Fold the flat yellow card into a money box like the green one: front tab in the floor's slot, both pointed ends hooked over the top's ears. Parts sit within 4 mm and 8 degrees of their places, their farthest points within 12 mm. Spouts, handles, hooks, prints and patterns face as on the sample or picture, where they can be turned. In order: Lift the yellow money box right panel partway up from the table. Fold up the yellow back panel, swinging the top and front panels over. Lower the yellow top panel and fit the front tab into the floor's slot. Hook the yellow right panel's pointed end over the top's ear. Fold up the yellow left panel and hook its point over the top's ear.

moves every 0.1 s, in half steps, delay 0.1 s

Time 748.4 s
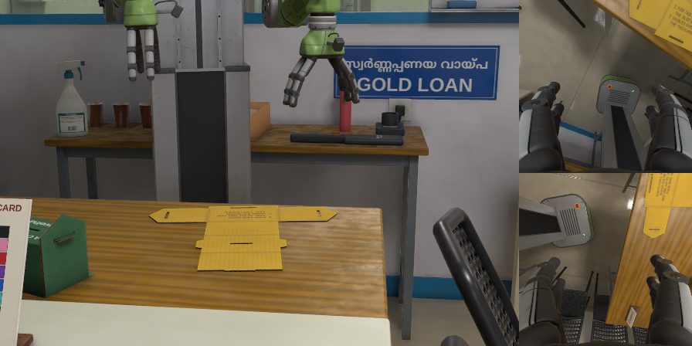C515 R438548650504600500504500400126t518426647i518574647m482574647r482426647e415514719 L533564654500600499405499467126t518574647i518426647m482426647r482574647e515518728

R500500502 L500498502
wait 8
R500498500 L500498500498504500500
R502498494496494500500t500506500i500494500m500494500r500506500 L501494488494520498500
R505500484494486500500t500512500i500489500m500489500r500511500 L503488474490538495500
R511500473492478500500t500511500i500489500m500489500r500511500 L502480460485560491500
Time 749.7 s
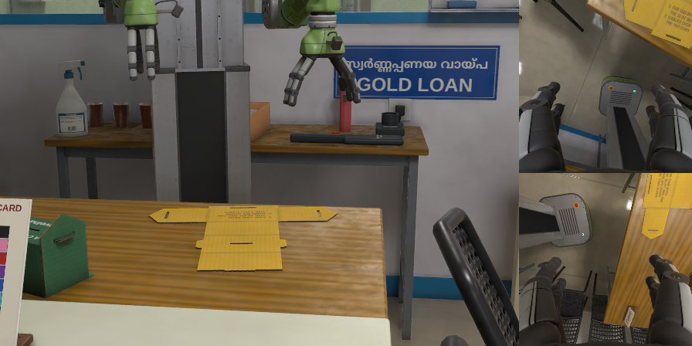C515 R438548649504600499507498400124t518430647i518570647m482570647r482430647e416514718 L533564652501600496403500477126t518574647i518426647m482426647r482574647e515519728

R514500465490474503500t500509499i500490499m500490499r500510499 L503474450483576489500
R516502465488472503500t500506500i500489500m500489500r500511500 L503470450483584485500
R516500465488470503500t500505500i500489500m500489500r500511500 L501470454483586483500
R516500467490470503500t500505500i500488500m500488500r500512500 L500470458485586481500
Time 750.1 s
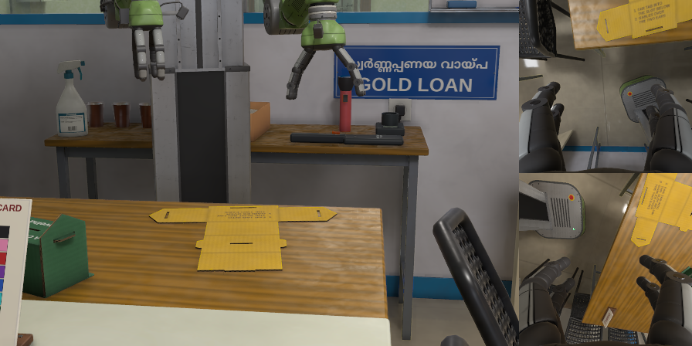C515 R441548641503600492526492404097t518442647i518556647m482556647r482444647e417517713 L534558642504599483406510531126t518574647i518426647m482426647r482574647e516522723

R516500469490472503500t500507500i500489498m500489498r500511498 L498470462487584479500
R516500471490472503500t500508500i500489493m500489493r500511493 L496472466489584475500
R516500471488470503500t500508500i500488487m500488487r500512487 L496474470490584472500
R517500473490470505500t500509497i500488486m500488486r500512486 L494474472492584472500
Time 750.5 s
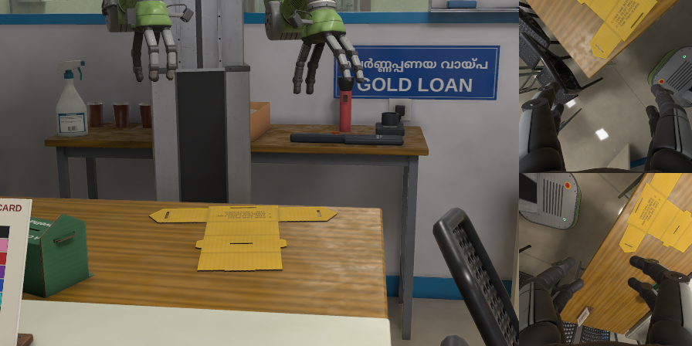C515 R445548634503599486546486412074t518451647i518540642m482540642r482460642e419519709 L534552633507596472444527579126t518574647i518426647m482426647r482574647e516525720

R517500475490472505500t500509494i500489491m500489491r500511491 L495474474494582470500
R517500477490472505500t500509491i500496496m500496496r500504496 L495476476494582468500
R517500479490470505500t500510488i500497499m500497499r500503499 L493478478496582466500
R517500481492470506500t500511489i500497499m500497499r500503499 L493480482498582466500
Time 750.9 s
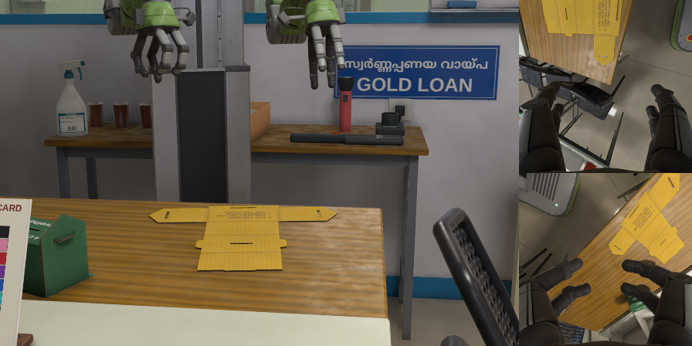C515 R449549628503598480564483425050t518463639i518529631m482529631r482471631e420520706 L533547627508593463506536593126t518574647i518426647m482426647r482574647e516527716

R517502483492470506500t500509494 L491482484498582464500
R515500485492470506500t500502502i500496499m500496499r500504499 L491484486498580464500
R515500487492472506500t500502503i500487495m500487495r500513495e504496498 L491484488500580462500
R515500489492472506500t500497499i500500501m500500501r500500501 L491486490502580462500
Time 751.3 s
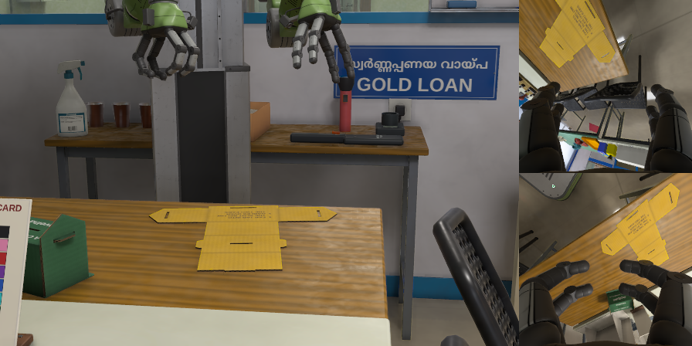C515 R452549624503597476580483443038t518471633i518525630m482525630r482475630e422521703 L532544623509590458565527571126t518574647i518426647m482426647r482574647e516529714

R516500491492470506500t500500496i500503501m500503501r500497501 L489488491502580462500
R516500491492470506500t500502497 L490490493502578462500
R516502493492472508500 L490488493502578460500
R514502495492472508500 L490492495502578460500
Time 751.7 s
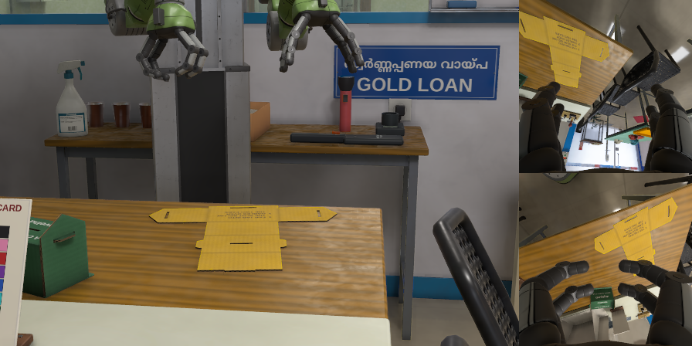C515 R456549621504596472591485462037t518472630i518525630m482525630r482475630e423520703 L530541621508589455598502522126t518574647i518426647m482426647r482574647e516531711

R514500495492470508500 L490492495504578460500
R514500497494470508500 L490494497504578458500
R514500497494472508500 L488494497504578458500
R514500497492472508500 L488496499504578458500
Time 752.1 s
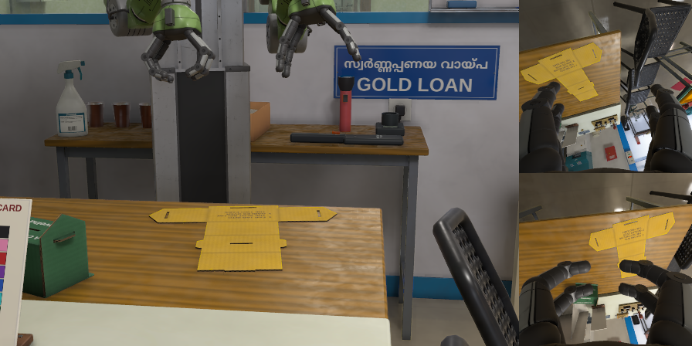C515 R459550620504595468598490483036t518474630i518526630m482526630r482474630e423521703 L528540619508588452590473465126t518574647i518426647m482426647r482574647e516532709

R514500499492472508500 L488496497504578458500
R514502499494472508500 L488496499504578458500
R514502499495472510500 L490496499504574458500
R512500501494476508500 L492498500504562464500
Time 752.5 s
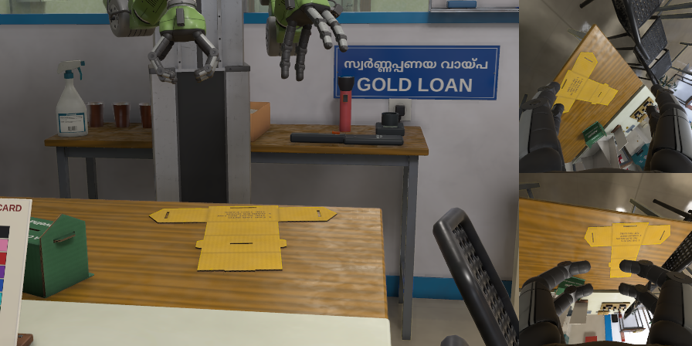C515 R462550619505594465600495502036t518474630i518526630m482526630r482474630e424521703 L525539618508587451552454428126t518574647i518426647m482426647r482574647e515534708

R508498502496482506500 L492498500505546474500
R504500502498490502500 L494498500501526486500
L498498502500510496500
hold
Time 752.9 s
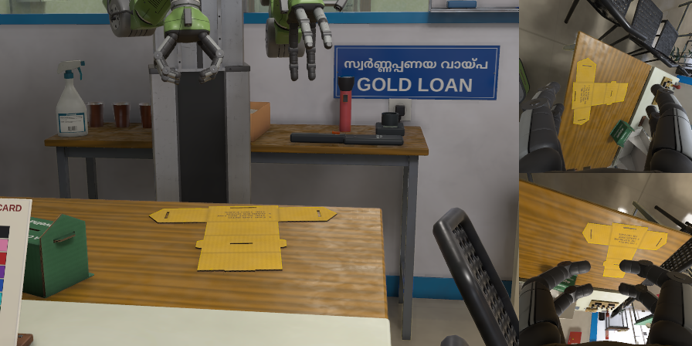C515 R464551619506593463599500516036t518474630i518526630m482526630r482474630e424521704 L524539618508586450513450415126t518574647i518426647m482426647r482574647e515535707

hold
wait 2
R498498502
R498496504 L498498504
hold
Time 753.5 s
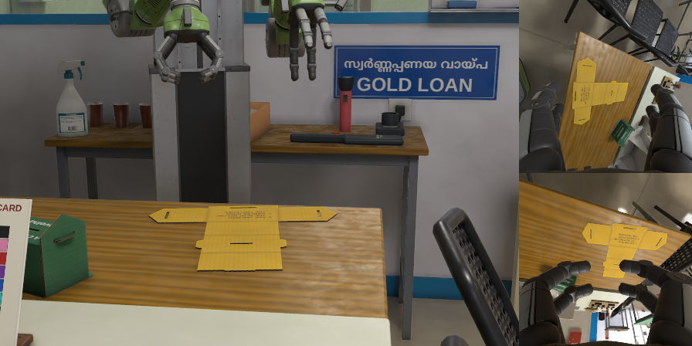C515 R464550619506593463599500515036t518474630i518526630m482526630r482474630e424521704 L524539618507587451513450414126t518574647i518426647m482426647r482574647e515535708

hold
hold
B503500497
B513501488
B527502476
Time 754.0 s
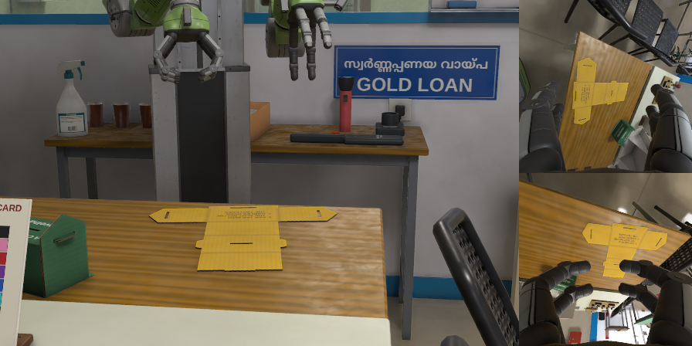C515 R464550619506593463599500515036t518474630i518526630m482526630r482474630e424521704 L524539618507587450513450414126t518574647i518426647m482426647r482574647e515535707

B538502467
B543501462
B542501463
B535502469
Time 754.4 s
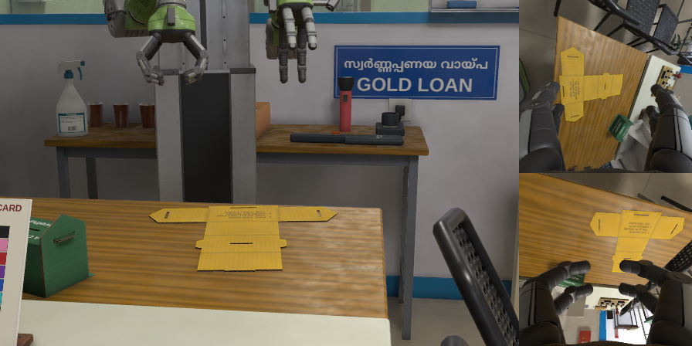C515 R457550609503593462600500508036t518474630i518526630m482526630r482474630e423521693 L517539603504586450507449414126t518574647i518426647m482426647r482574647e514535689

B523501479
B509500491
hold
hold
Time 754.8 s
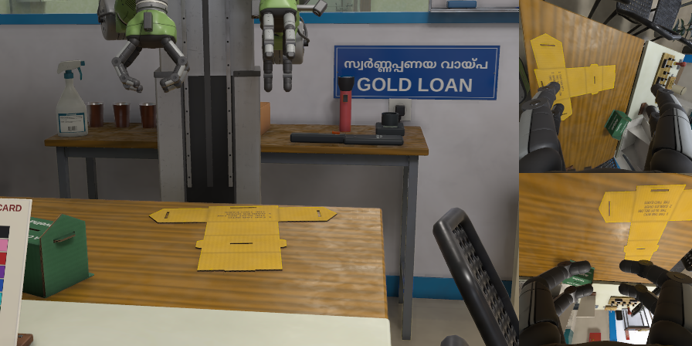C515 R448551594500593463600500500036t518474630i518526630m482526630r482474630e421521686 L507540583500587451500451413126t518574647i518426647m482426647r482574647e513535676

hold
hold
hold
hold
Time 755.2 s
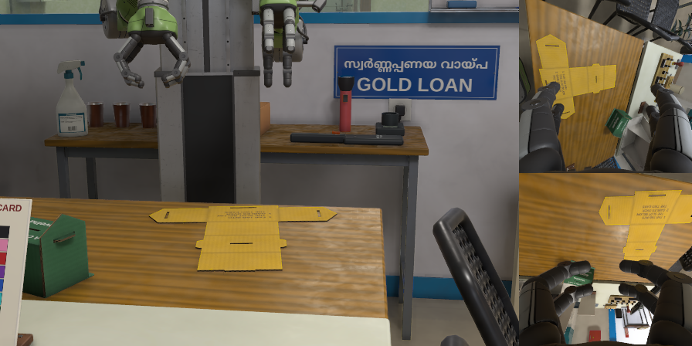C515 R448550597500593462600500500036t518474630i518526630m482526630r482474630e422521686 L508539587500586450500450414126t518574647i518426647m482426647r482574647e513535676

hold
hold
hold
hold
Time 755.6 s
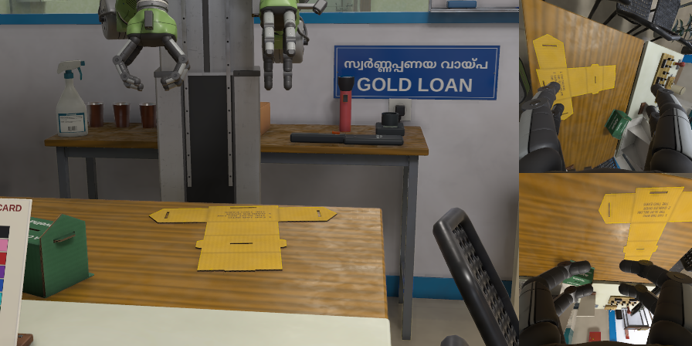C515 R448550595500593463600500500036t518474630i518526630m482526630r482474630e422521686 L508539585500587450500450413126t518574647i518426647m482426647r482574647e513535676

R500504500 L500504500
R500512498e500512498 L500514498e500512498
R500524498e500526498 L500524498e500524498
R498534502e500536500 L500534502e500536498
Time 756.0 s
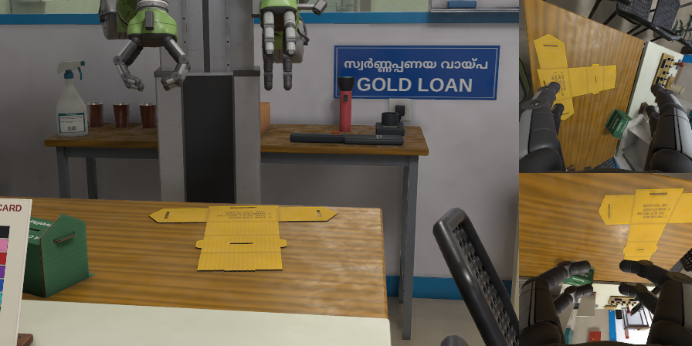C515 R448551596500593463600500500036t518474630i518526630m482526630r482474630e422522686 L508540586500587450500450413126t518574647i518426647m482426647r482574647e513536676

R498542504e500542502 L500542504e500542502
R500550504e500546502 L498550504e500546504
R500550502e500546500 L498548504e500546502
R500546502e500546500 L500546502e500546500
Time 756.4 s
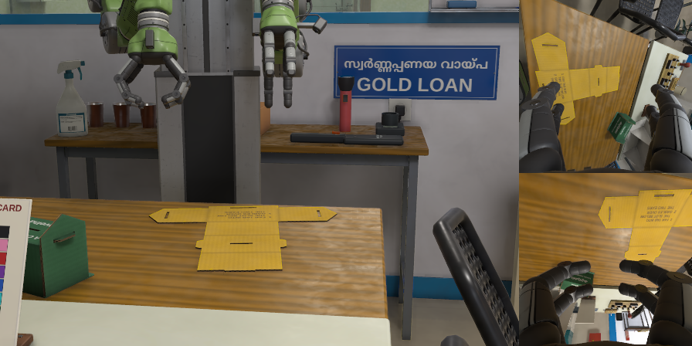C515 R448561596500593463600500500036t518474630i518526630m482526630r482474630e422531686 L508550585500587450500450413126t518574647i518426647m482426647r482574647e513544676

R500542502e500546498 L500544500e500546498
R500542502e500546498 L500542502e500544498
R500542500e500544498 L500540502e500544498
R498542502e500542498 L500540502e500544498
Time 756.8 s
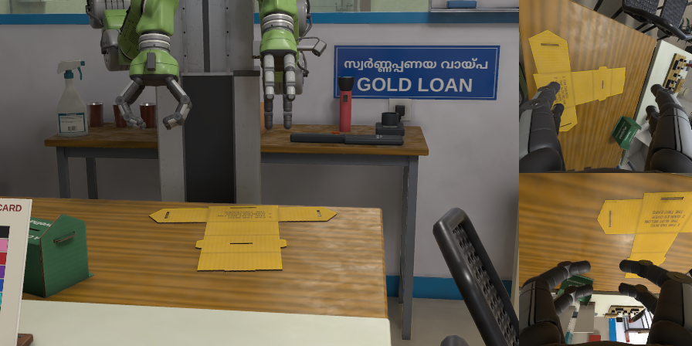C515 R448571596500593463600500500036t518474630i518526630m482526630r482474630e422541686 L508560585500587450500450413126t518574647i518426647m482426647r482574647e513554676

R498544502e500544500 L500544502e500544500
R500542502e500544500 L500544502e500544500
R500542502e500544498 L500544502e500544500
R500542502e500544498 L498542502e500544498
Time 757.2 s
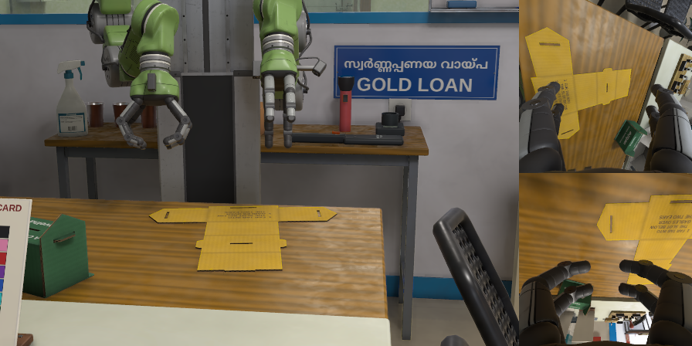C515 R448580596500593463600500500036t518474630i518526630m482526630r482474630e422550686 L508569586500587450500450413126t518574647i518426647m482426647r482574647e513564676

R500542502e500544498 L498542502e500544498
R500542502e500544498 L500540502e500544498
R500538502e500542498 L500538502e500542496
R500532502e502540496 L500530502e500538494
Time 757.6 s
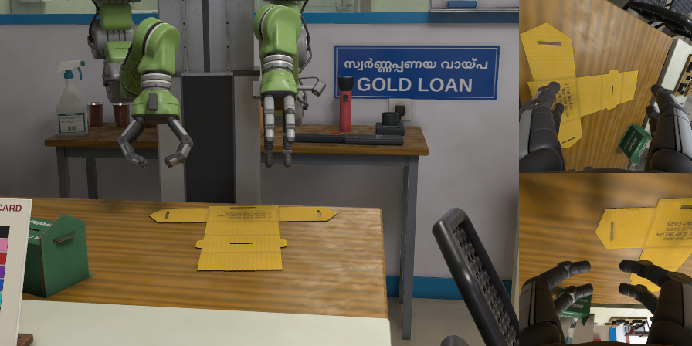C515 R448589596500593463600500500036t518474630i518526630m482526630r482474630e422559686 L507579586500587450500450413126t518574647i518426647m482426647r482574647e513573676

R498520502e502528496 L500520502e500526494
Le500512496
R500500502
hold
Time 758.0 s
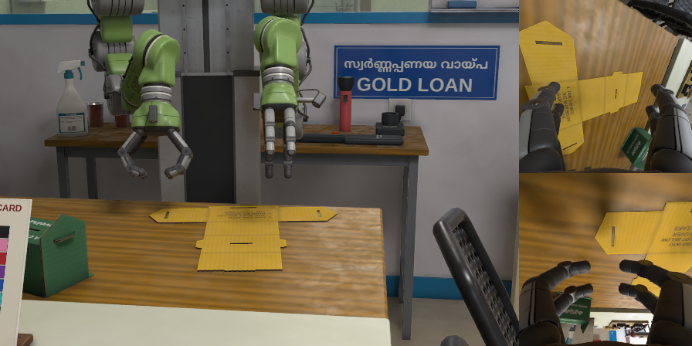C515 R448594596500593463600500500036t518474630i518526630m482526630r482474630e422565686 L508583585500587450500450413126t518574647i518426647m482426647r482574647e513579675

hold
hold
R500508502506500498500 L492508500502500500500
R498518504514500495500 L484518499504500500500
R498526506522498493500 L476526495506500500500
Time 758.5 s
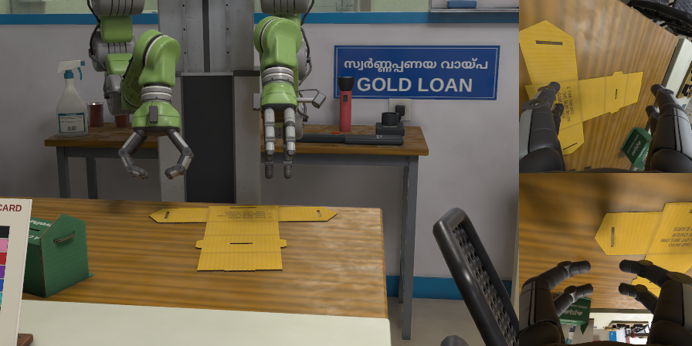C515 R448595596501593464600499500036t518474630i518526630m482526630r482474630e422565685 L507584586500587450500450413126t518574647i518426647m482426647r482574647e513579675

R498530508528498490500 L472532494506500500500
R498534508530498490500 L470536496506500500500
R498536508530498490500 L472538496506500500500
R500542508528498490500 L474540497506500500500
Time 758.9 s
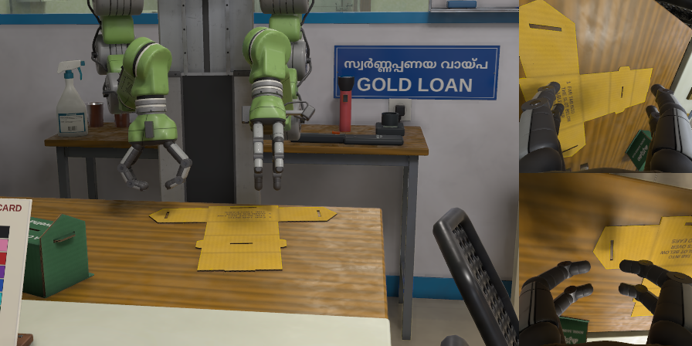C515 R448601598507598482600493500036t518474630i518526630m482526630r482474630e422563679 L502591584500589454500454411126t518574647i518426647m482426647r482574647e511580675

R500548508526498491500 L480540497506500500500
R500546506516500495500 L488534499
R500536504506500498500 L496526502
R500524504 L500518504
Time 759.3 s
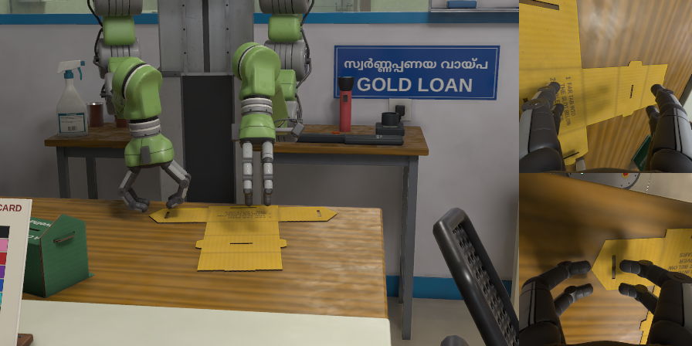C515 R448610599512599499599488500036t518474630i518526630m482526630r482474630e423563673 L497598583500591458500458409126t518574647i518426647m482426647r482574647e510581675

R500512502 L500510504
R500506502 L500504502
R500504502
Rt500500501r500500501
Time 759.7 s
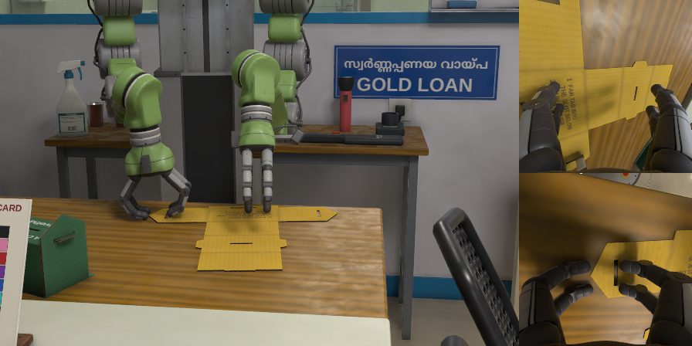C515 R449614599513599500599487500036t518474630i518526630m482526630r482474630e423565673 L497602584500591458500458409126t518574647i518426647m482426647r482574647e510582676

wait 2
Rr500499501
R504504502t500500501 L500502502
R508502502 L500508502
R512502503r500499501 L500512502
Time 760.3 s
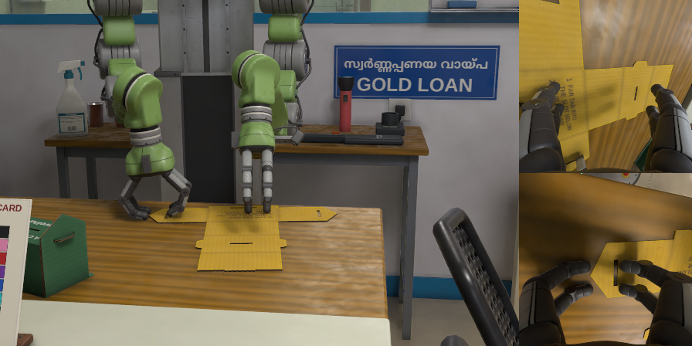C515 R449614599512599500599488500036t518474630i518526630m482526630r482474630e423565673 L497602583500591458500458409126t518574647i518426647m482426647r482574647e510582676

R514502503t500500501r500499501 L500514502
R512494501500500498500 L500516502
R510480499500500494500t500500501r500500501
R514460499499500490500
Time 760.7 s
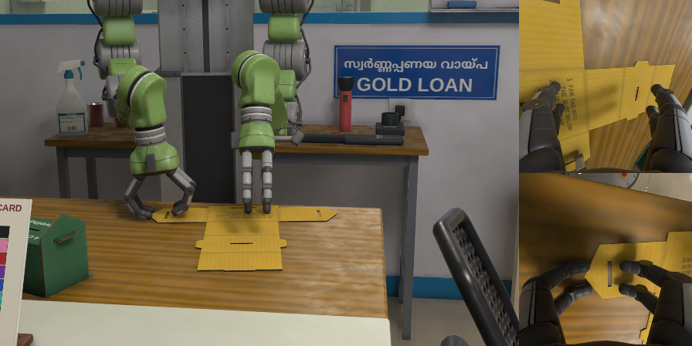C515 R451614600512599500599488500037t518473631i518526630m482526630r482473631e423565673 L497602583500591459500459409126t518574647i518426647m482427647r482574647e510581676

R522442501499500490500 L500514502
R530440500500500492500t500504499r500503499 Lm500499500
R534450500500500492500t500503498i500492497m500492497r500511495
R530466500t500510495i500482492m500482492r500521490
